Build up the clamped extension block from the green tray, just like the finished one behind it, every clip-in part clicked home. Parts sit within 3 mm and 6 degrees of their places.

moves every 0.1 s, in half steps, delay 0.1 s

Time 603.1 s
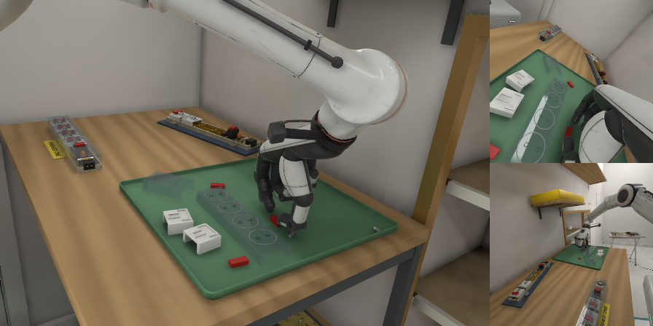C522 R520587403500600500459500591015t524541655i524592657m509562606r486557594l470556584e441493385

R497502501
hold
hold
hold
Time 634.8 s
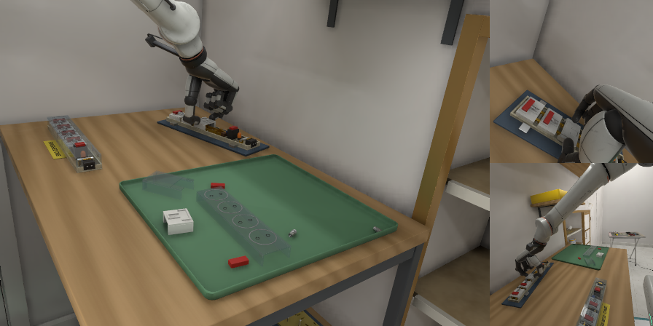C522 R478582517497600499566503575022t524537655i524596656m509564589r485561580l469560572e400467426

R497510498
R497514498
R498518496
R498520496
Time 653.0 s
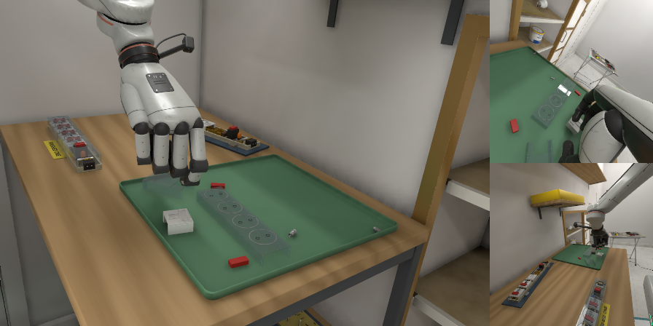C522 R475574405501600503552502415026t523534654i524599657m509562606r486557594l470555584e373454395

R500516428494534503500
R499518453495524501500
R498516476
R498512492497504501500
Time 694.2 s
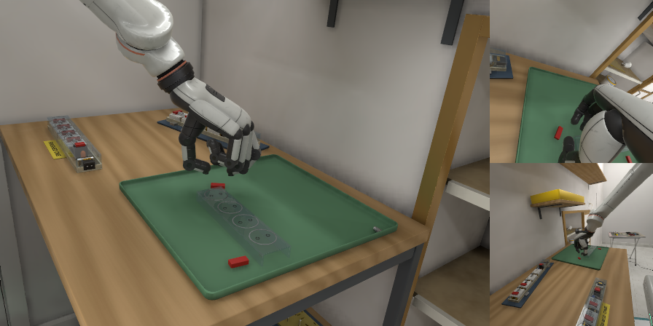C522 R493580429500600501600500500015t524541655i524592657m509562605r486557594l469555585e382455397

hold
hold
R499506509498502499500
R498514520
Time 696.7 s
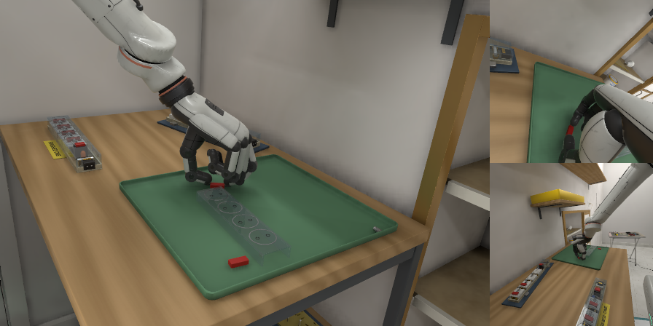C522 R493587433500600499600500499009t525544655i525587657m509562597r486557587l470557579e387456400

R500494500m500500496r500501496l500501497
R500486500m500500496r500501496l500501497
R500480500m500500496r499501496l500501497
R498476499m500501497r499501497l500501497
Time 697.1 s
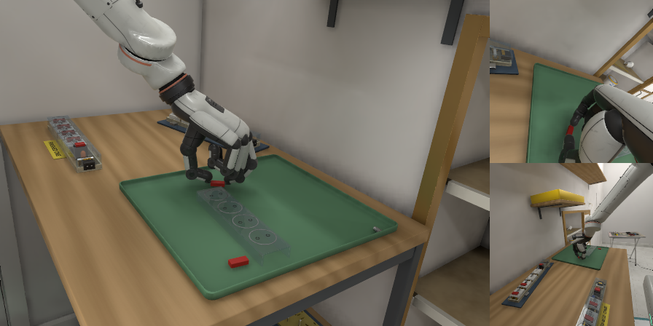C522 R493586433500600499600500499009t525544655i525587657m509562593r486558583l470558575e386456400

R498472499
R500468500m500502498r500502498l500501498
R500468500
R498478499
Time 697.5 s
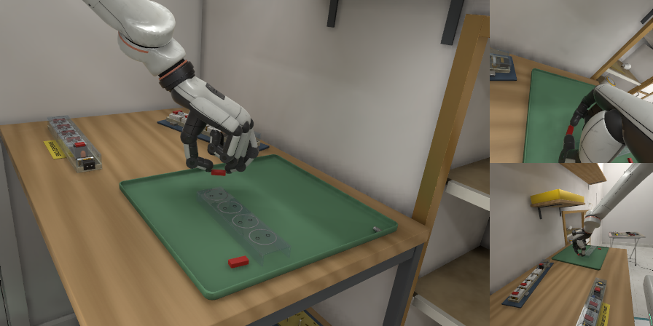C522 R493579433501600499600499499010t525544655i525587657m509564589r486560580l469560572e381455398

R498488499
hold
hold
R497500510499498502500
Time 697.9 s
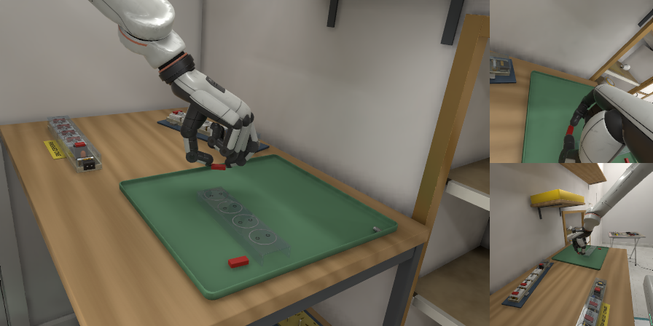C522 R493577433500600499600500499010t525544655i525587657m509564589r486560580l469560572e380455398

R495498525499494502500
R490496550499486502500
R486496573499478502500
R482496598499470502500
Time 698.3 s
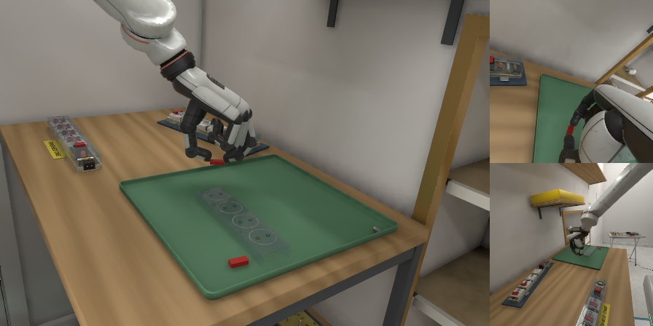C522 R491577443499600498600501509010t525544655i525587657m509564589r486560580l469560572e382455399

R479494612501468503500
R476494620500464504500
R475494622500464504500
R476494625501464503500
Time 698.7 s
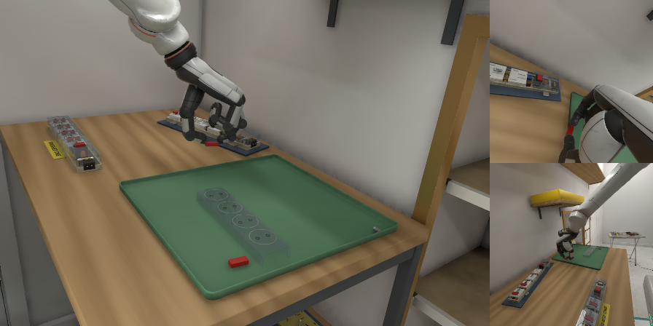C522 R486576468498600495594504534010t525544655i525587657m509564589r486560580l469560572e386457405

R476494625501464503500
R475494622501464503500
R475494622501464503500
R476494620501464503500
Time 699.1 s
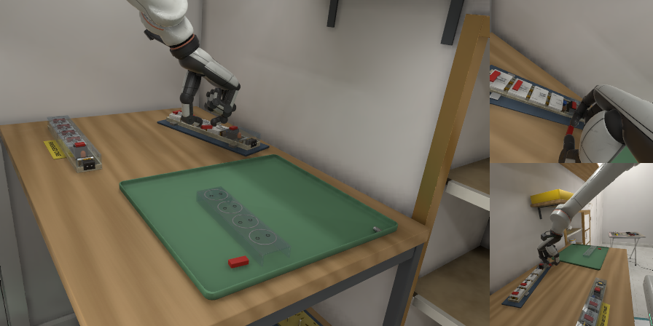C522 R481575495498600492582507558010t525544655i525587657m509564589r486560580l469560572e392460415

R476496618501466503500
R480500597502472501500
R485504574503478502500
R489504547503486502500
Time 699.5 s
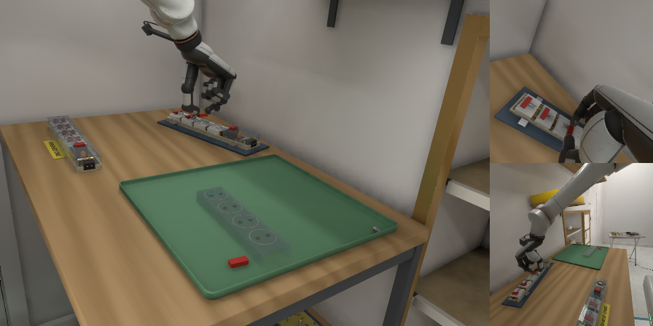C522 R477575516498599489567509574010t525544655i525587657m509564589r486560580l469560572e397466425

R495506525504492500500
R501506505
R505504496
R503500495
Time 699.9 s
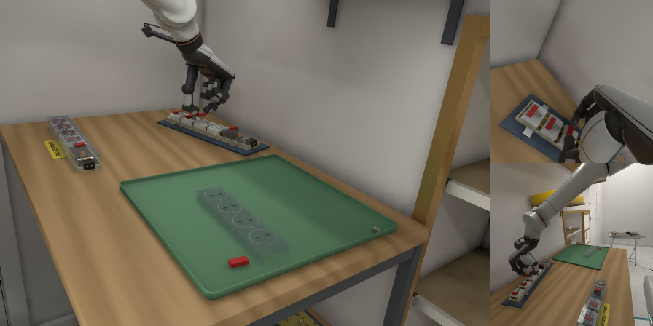C522 R476577520499600490564508576010t525544655i525587657m509564589r486560580l469560572e398467427

hold
R499498497
Rt499506498i501493497r499501499
hold
hold
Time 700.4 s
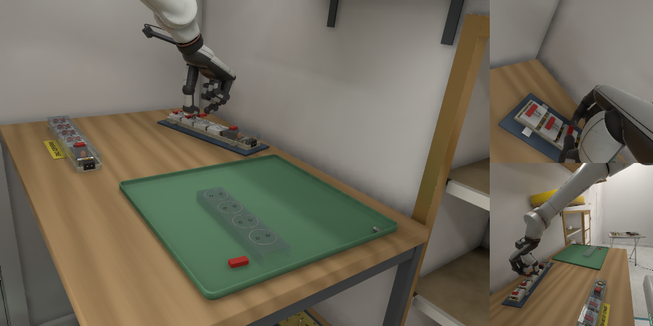C522 R476577520498600491564508576010t525544655i525587657m509564589r486561579l469560572e398467427

R498500496503500502500
R496502495507498504500
R499506495
R499508497
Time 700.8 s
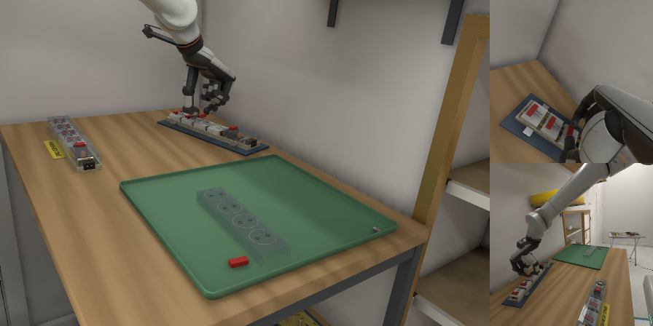C522 R476577519497600493564507577011t523544655i525587657m509564589r485561579l469560572e398467426

R499508497
hold
R503500495
R504500493
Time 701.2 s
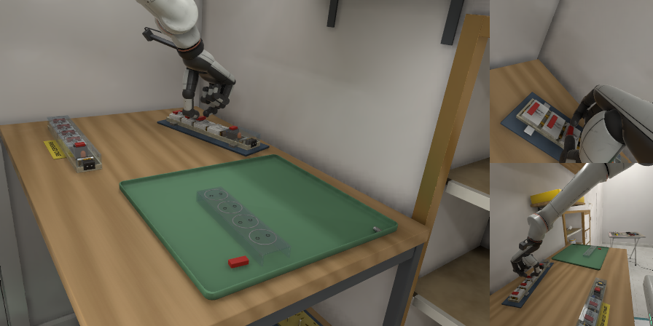C522 R476579519497600494564507577011t523544655i525587657m509564589r485561579l469560572e399467427

hold
R500498496
R500500496
R501502498
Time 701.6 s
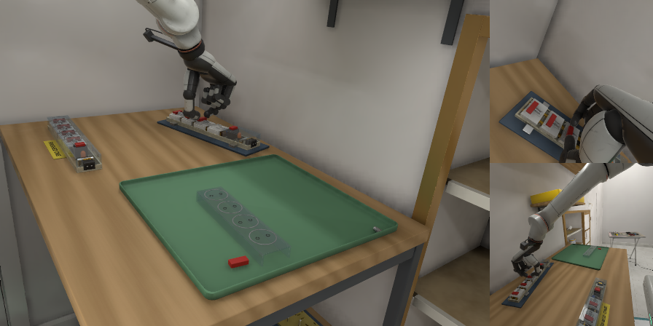C522 R477579519497600494564507577011t523544655i525587657m509564589r485561579l469560572e399467426

hold
R499500502503500499500
R498500499507500500500
R500502496513500498500
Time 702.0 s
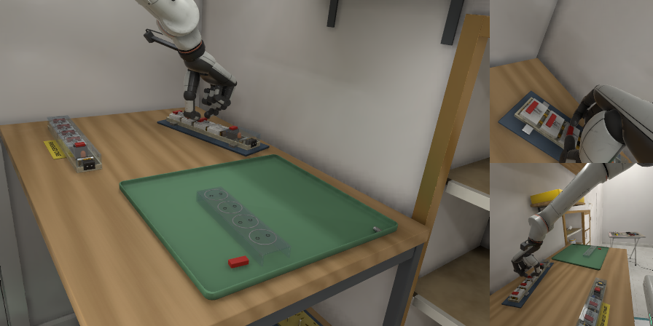C522 R477580519497600495564506577011t523544655i525587657m509564589r485561579l469560572e399467426

R499502495515500497500
R500502493514500496500
R500502493509500496500
hold
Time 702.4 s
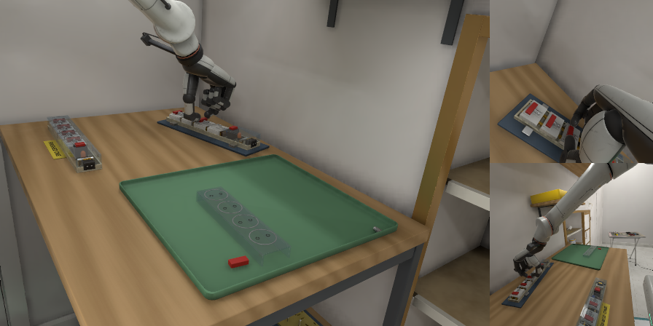C522 R477580519499600505563497577011t523544655i525587657m509564589r485561579l469560572e398465424

R499502497
Rt502506498
hold
R500502496
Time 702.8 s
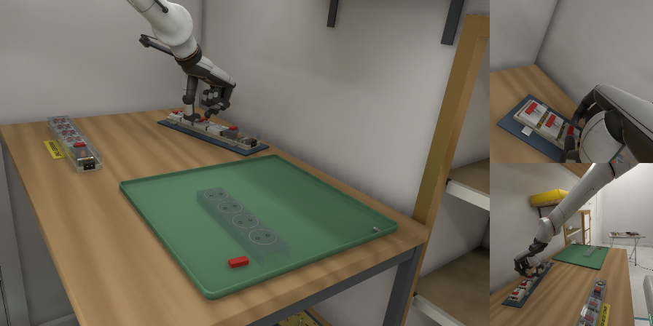C522 R477580519500600505563496577011t524544655i525587657m509564589r485561579l469560572e398465424

hold
R499500497500496500500
R500500500500492500500
R500500500500498500500
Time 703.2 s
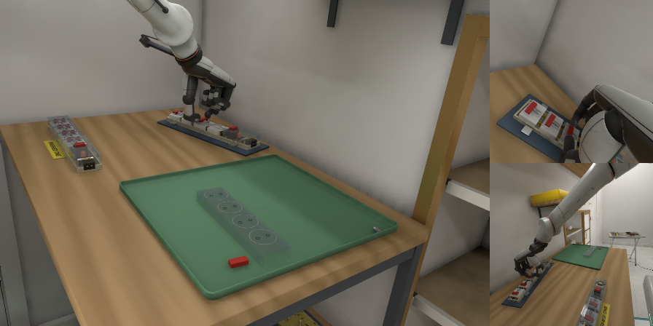C522 R477580519500600505563496578011t525544655i525587657m509564589r485561579l469560572e398465424

R498500499500508500500
R494502499500512500500
R495500497500512500500
R496500495500502500500
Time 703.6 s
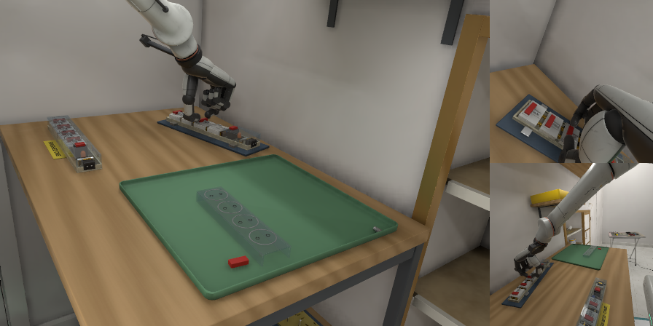C522 R477580519500600505565496576011t525543655i525586657m509564589r485561579l469560572e398465424

R496500495500492500500
R499500495500486500500
R501500494500488500500
R501500494500498500500
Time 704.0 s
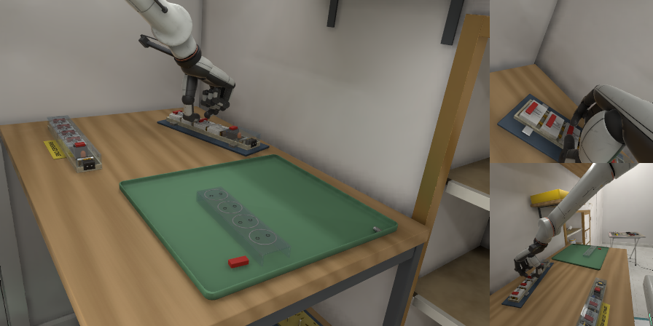C522 R477580519500600505562496579010t525544655i525587657m509564589r485561579l469560572e399466423

R502500497502508501500
R501500498500512500500
R501500498500512500500
R498500499500502500500t499506497
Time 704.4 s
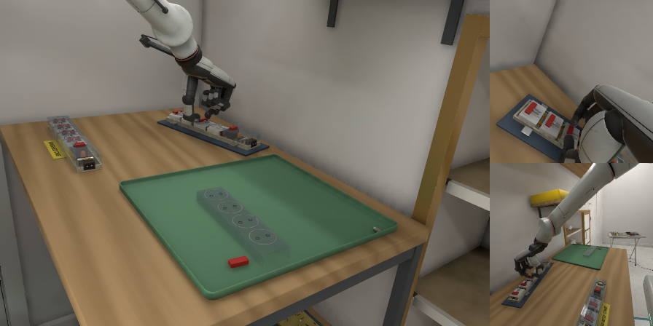C522 R477580519500600505566496575010t526544655i525587657m509564589r485561579l469560572e398465424

R498500496500492500500
hold
R499500497
hold
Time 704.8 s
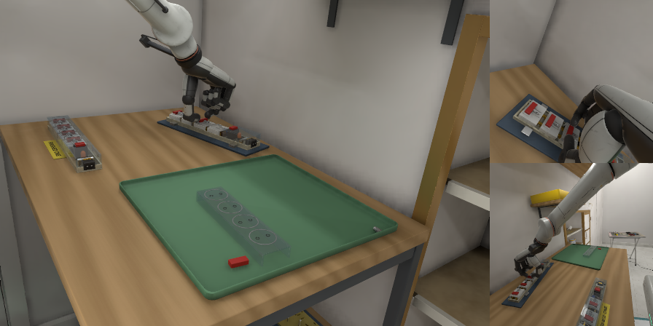C522 R477580519500600505564496577011t525544655i525587657m509564589r485561579l469560572e398466424

hold
Rt500503499i501497499
R499498497t501500500i500499500
Rt500499500i500501500
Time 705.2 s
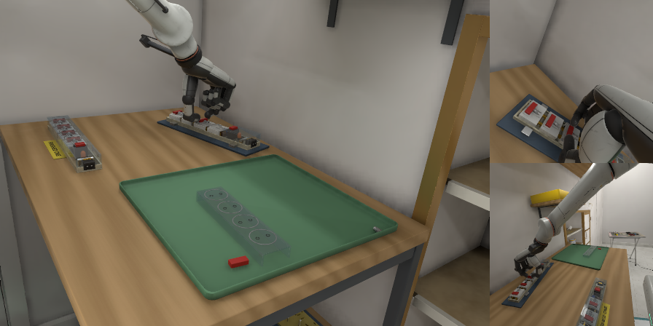C522 R477580519500600505564496577011t525544655i525587657m509564589r485561579l469560572e398466424

Rt500498500i500502500
R499492497t500497500i500503500
R500486496i499504500m500499502r500499501l500499501
R510476490t499499500m500499507r500498506l501498505
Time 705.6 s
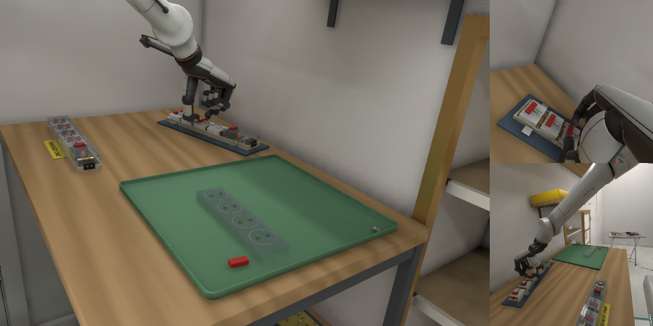C522 R477580519499600505564496577013t525542655i525589657m509564589r485561579l469560572e398465424

R520472482t499500500m500499508r500498505l502496506
R524472479m500500509r500498509l501499506
R521476480m500500508l500499503
R514484487m500499507r500500505l500500502
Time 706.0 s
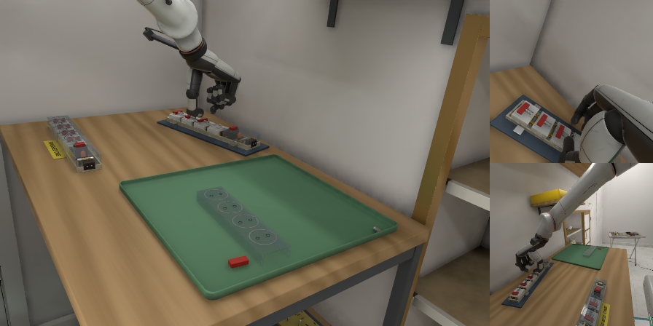C522 R481575515499600505564496577015t524541655i524592657m509563600r486558588l469557579e398464421

R506492494m500500503r500500503l500500502
R499498497m500500502r500500503l501500502
Rr500500503l501500502
Rt500503500i501497500r500500502l501499504
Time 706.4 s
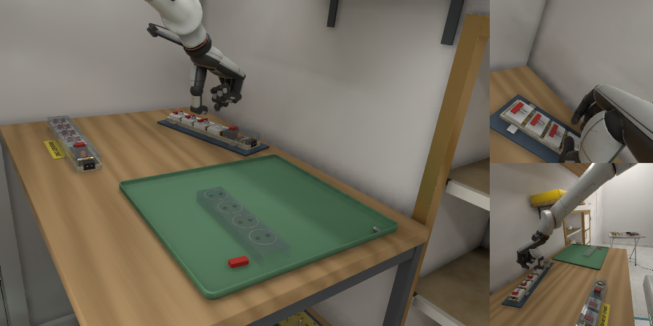C522 R483573514499600505564496577015t524541655i524592657m509562604r486557592l469557581e398464420

R498500499498500499500t500505500i501495500
R496502500i501495500
R495504501496502500500t500503500i500495500
R495504501496504500500t500502500i500495500
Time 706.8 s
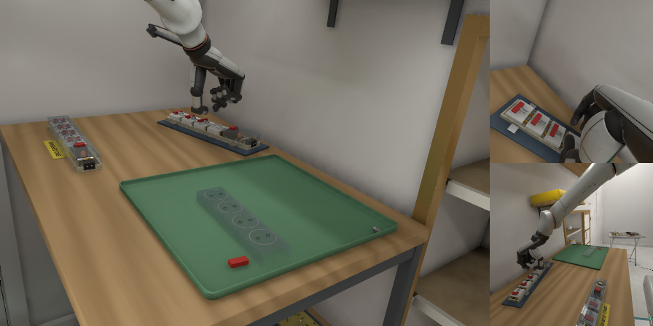C522 R482574515500600505564497577009t525545655i525587657m509562605r486557594l470556585e398464421

R494504503496504500500t500502500
R494504499497502498500t500503500
R497502498t500500499
Rt500502498i501496498m499500499r500500499l500500499
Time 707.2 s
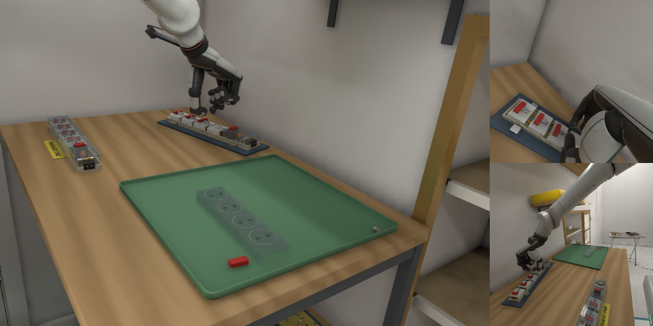C522 R481575515500600501566499575003t525548655i525583657m509562605r486557594l470556585e398465422

Rt500502500i500499500m499500501r500499500l501500500
Rt500502500i500498499m499500500r500500499l501500500
Rt500504499i500496498m500500497r500501497l501500497
R500504500499500502500t500501500i500501500m500500501r500501500l500499500
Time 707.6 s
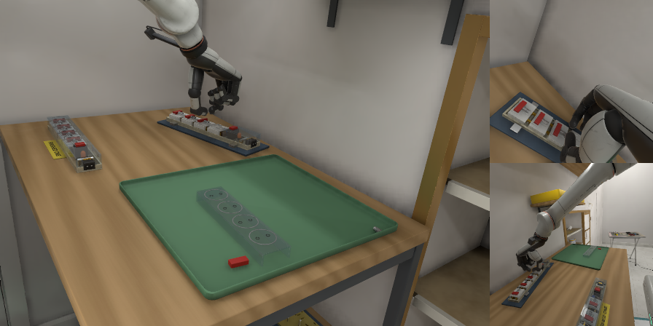C522 R481575515501600501566499575000t525550654i526581656m508562605r486557594l470556585e398465422

R500510500m500500502r500500501l500500501
R498516499
R498516496
R499514497
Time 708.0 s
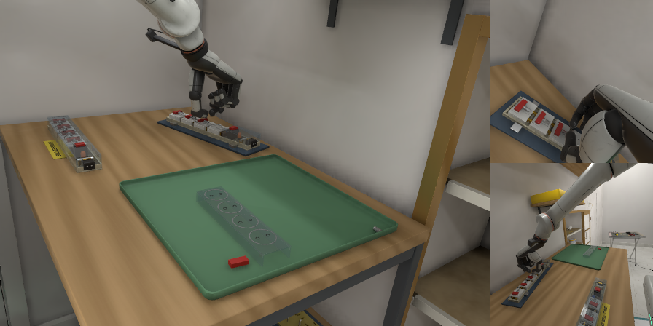C522 R481578515500600500566500575000t525551654i526582656m509562606r486557594l470555585e399466423

R499510497
R497504501
R495500501
R494498503
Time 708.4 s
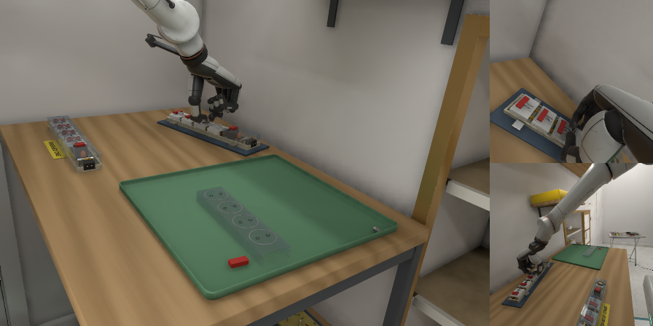C522 R481580515500600501566500575000t525551654i526582656m509562606r486557594l470556585e399466424

R495498501
R495496501
R495496501
R496498502
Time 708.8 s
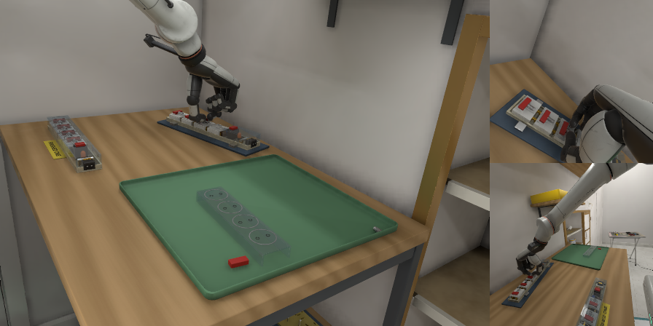C522 R480580516500600501566500575000t525551654i526582656m509562606r486557594l470556585e399466424

R498498499
R503496495
R508494491
R507488492
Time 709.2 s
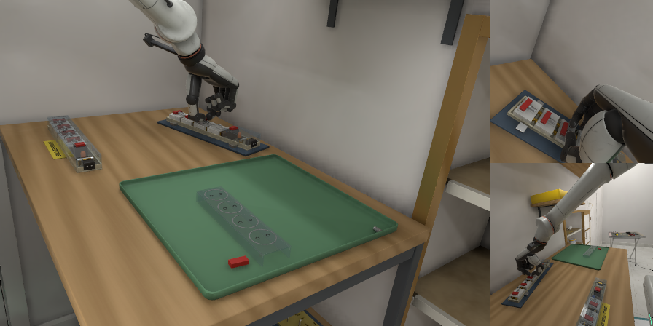C522 R480580516500600501566500575000t524551654i526582656m509562606r486557594l470556585e399466424

R503480495
R505470491
R513466486m499500500
R509478489
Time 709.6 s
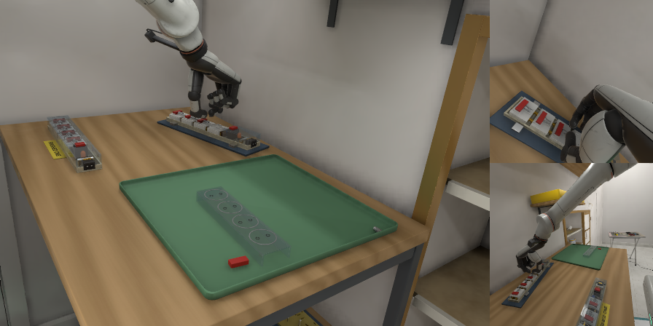C522 R481575515500600501566499575000t525551654i526582656m509562606r486557594l470556585e398465422

R503492495
Ri501500500
hold
R500498496t500499500i500502500
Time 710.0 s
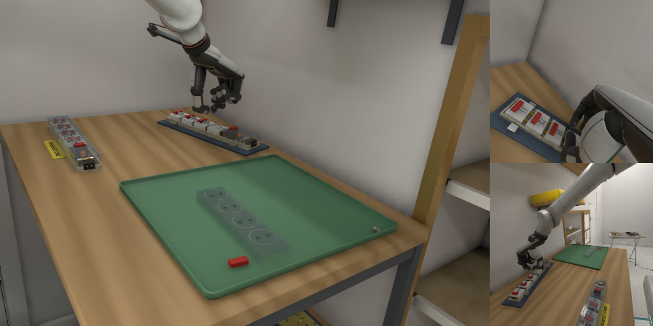C522 R482574514500600501566500575000t525551654i527582656m508562606r486557594l470556585e398465421

R506498490500502500500i500502500
R514498476
R529498454502504501500
R545498434502506501500
